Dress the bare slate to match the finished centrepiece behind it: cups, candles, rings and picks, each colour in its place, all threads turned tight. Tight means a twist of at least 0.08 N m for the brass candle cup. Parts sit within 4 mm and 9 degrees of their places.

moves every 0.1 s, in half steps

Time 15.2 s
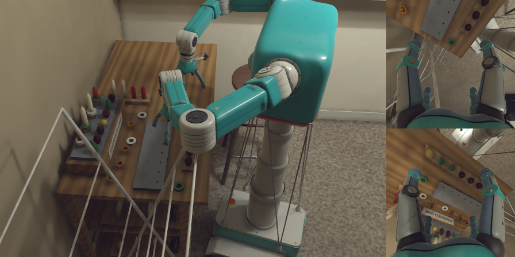C544 R493765591501600500468500405126t500427623i572500623m500572623r428500623e531701651 L480749505500600501531499595126t500573623i573500623m500427623r427500623e502685436

R503498499t500501500i499500500m500499500r501500500 L503498499t500499500i499500500m500501500r501500500
R509488510t500509500i491500500m500491500r509500500 L503490499t500491500i491500500m500509500r509500500
R518472528t500512500i488500500m500488500r512500500 L503480497t500488500i488500500m500512500r512500500
R532460556t500511500i489500500m500489500r511500500 L509466495t500489500i489500500m500511500r511500500
R547456582500502500500t500508499i490500499m500490499r510500499 L512456492t500492500i489500500m500511500r511500500
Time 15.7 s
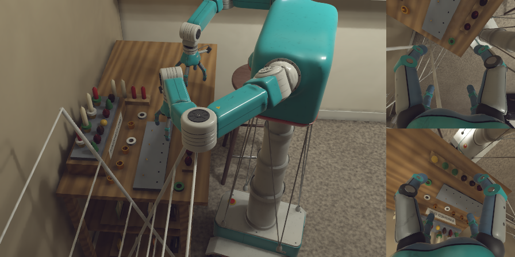C544 R497760600500600500468500405107t500440623i560500624m500560624r440500624e534698658 L481744504500600501531499595107t500560623i560500623m500440623r440500623e503683435

R557458598t500506500i489500500m500489500r511500500 L516446489t500494500i489500500m500511500r511500500
R561460604500502500500t500505500i489500500m500489500r511500500 L518438488t500495500i489500500m500511500r511500500
R562464606t500505500i488500500m500488500r512500500 L519432487t500495500i489500500m500511500r511500500
R560464605500502500500t500507500i489500500m500489500r511500500 L520430485498500499500t500494500i490500500m500510500r510500500
R561466604501502498500t500508500i489500500m500489500r511500500e595462573 L523430484t500492500i496500500m500504500r504500500
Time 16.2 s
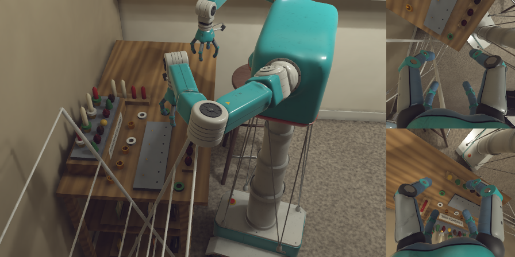C544 R513750628500600499466499406081t500449623i544500623m500544623r456500623e555691684 L486727501500600500531500595083t500551624i545500624m500455624r455500624e508675432

R560468605501502498500t500509500i495500500m500495500r505500500 L523434484t500491500i496500500m500504500r504500500
R560468605t500508500i495500500m500495500r505500500 L520440485t500495500i499500500m500501500r501500500
R560468605500502500500t500509500i496500500m500496500r504500500 L516446488t500499500i490500499m500510499r510500499
R562470606t500502500i495500499m500495499r505500499 L514458489t500497500i498500500m500502500r502500500
R560472605500502500500t500508499i485500497m500485497r515500497 L510472491t500494499i492500499m500508499r508500499
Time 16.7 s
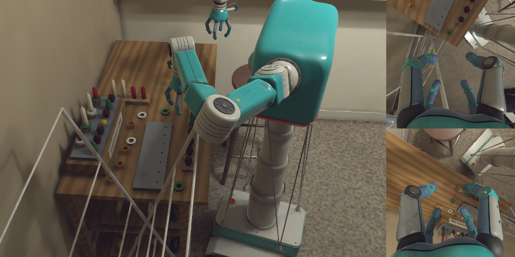C544 R529742658500600499464499407063t500460623i536500623m500536623r464500623e586680698 L490714497500600500531500595070t500544624i539500623m500461623r461500623e513668429

R560472605t500502500i498500500m500498500r502500500 L507484494t500497500i503500500m500497500r497500500
R560470605501502498500t500509498i490500498m500490498r510500498 Lt500499500
R560472607501504498500t500501500i506500501m500506501r494500501
R560472607 Li502500500m500498500r498500500
R560474607500502500500
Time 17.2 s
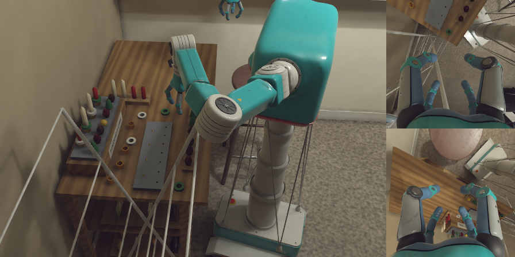C544 R545735687500600499462500407055t500465623i534500623m500534623r466500623e614669697 L491713497500600500531500595070t500542623i541500623m500459623r459500623e514667429

R562474608
R562474606502502501500
R560476605
R560478605500502500500
R559480605
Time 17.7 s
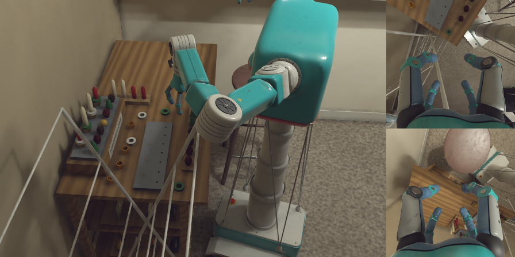C544 R560729714500600499461499408058t500464623i536500623m500536623r464500623e628661691 L491713497500600500531500595070t500542623i541500623m500459623r459500623e514667429

R550484590
R537492565
R522496538503502499500
hold
hold
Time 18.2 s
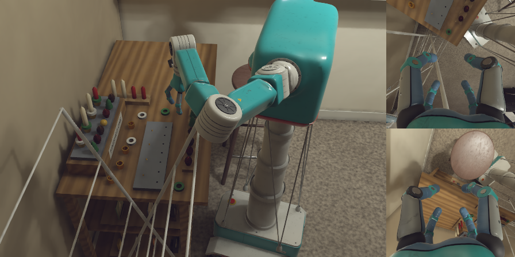C544 R568727729500600500460500408058t500464623i536500623m500536623r464500623e629661691 L491713497500600500531500595070t500542623i541500623m500459623r459500623e514667429

R501498498
hold
hold
L502496501
R501496498
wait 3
R502498501 B496500498
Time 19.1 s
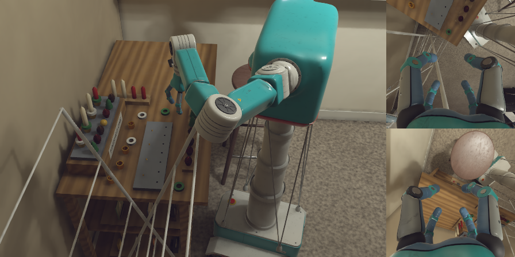C544 R568727729500600500460500408058t500464623i536500623m500536623r464500623e629661691 L491712497500600500531500595070t500542623i541500623m500459623r459500623e514667429

B485500492
L505496498 B471500483
R512494497499500502500 B458501476
R515494496 B449500471
B444500468
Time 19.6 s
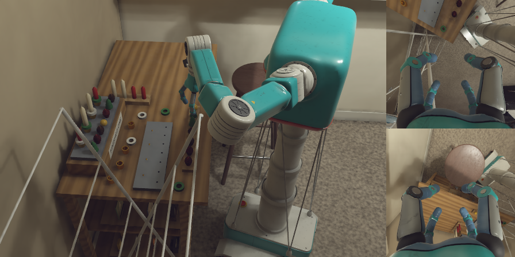C544 R595727723500600500455500411058t500464623i536500623m500536623r464500623e652661682 L505712496500600500536500593070t500542623i541500623m500459623r459500623e524667426

L497498501 B443500463
B446500464
B454499467
B466499471
B479499476
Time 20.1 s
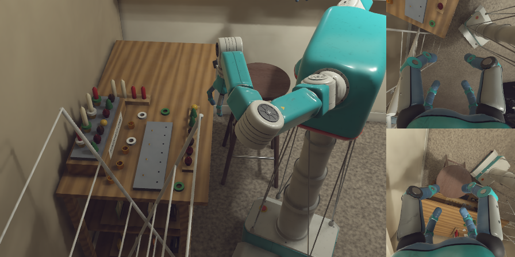C544 R634727713499600500448500415058t500464623i536500623m500536623r464500623e687661667 L525712494500600500544500590070t500542623i541500623m500459623r459500623e538667423

B492499485
R489500504 L492500503 B500500498
B502500510
B503500522
L507496494 B505501533
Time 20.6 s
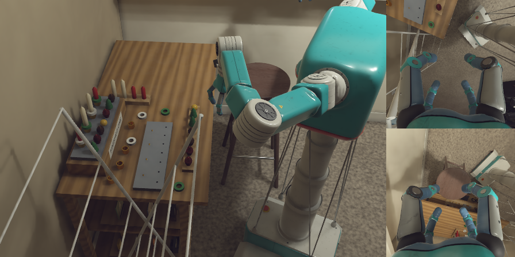C544 R633727714500600500448500415058t500464623i536500623m500536623r464500623e688661667 L525712494500600500544500590070t500542623i541500623m500459623r459500623e539667423

R503496497 B506502541
R496498500 B508503548
B509503554
B509503558
L504498500 B510504561
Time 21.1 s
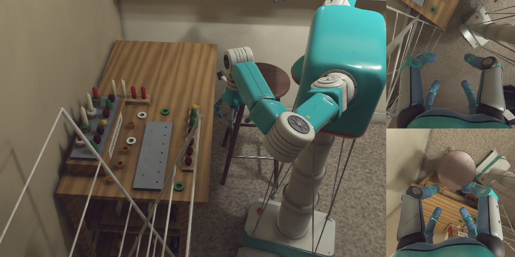C544 R598727713500600500464500407058t500464623i536500623m500536623r464500623e660661678 L531712478500600500527500596070t500542623i541500623m500459623r459500623e558667411

R503498499 B511507564
B512508566
B512508569
B512510569
B513512568
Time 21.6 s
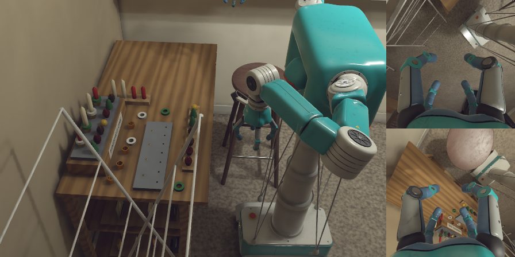C544 R543727701500600500492500400058t500464623i536500623m500536623r464500623e612661684 L546712456500600500499500600070t500542623i541500623m500459623r459500623e590667399

B513514566
B513515568
B513517571
L504496502 B514519565
B514522561
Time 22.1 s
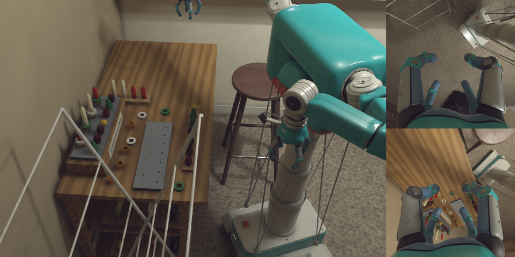C544 R490727670500600500523500403058t500464623i536500623m500536623r464500623e561661676 L567712438500600500468500595070t500542623i541500623m500459623r459500623e627667398

B515524561
B516525558
B516527554
B516528551
B514530546
